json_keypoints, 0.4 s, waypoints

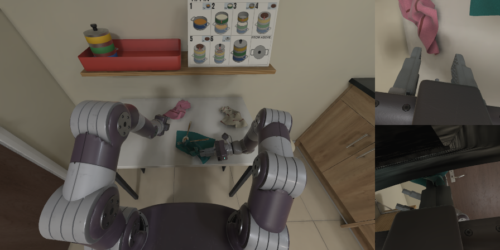R 402 -79 42, -1 96 -29, -100 1 5, 3. L 552 119 118, 76 -18 -63, -59 24 -77, 45. Base. Head 0 48. Camera 21 -1 690, 67 0 -74, 0 -100 0
{"right": {"points": [403.3, -194.0, 77.1, 413.8, -79.2, 41.6, 391.0, -79.0, 42.8]}, "left": {"points": [461.4, 139.9, 193.5, 533.1, 126.8, 92.8, 571.3, 110.9, 142.9]}, "base": [0.0, 0.0, 0.000], "head": [-0.001, 0.838]}

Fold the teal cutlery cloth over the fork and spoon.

{"right": {"points": [401.1, -190.0, 75.8, 412.2, -79.1, 29.6, 388.5, -79.1, 30.0]}, "left": {"points": [470.0, 129.1, 194.7, 540.1, 122.9, 92.2, 580.0, 107.3, 141.1]}}
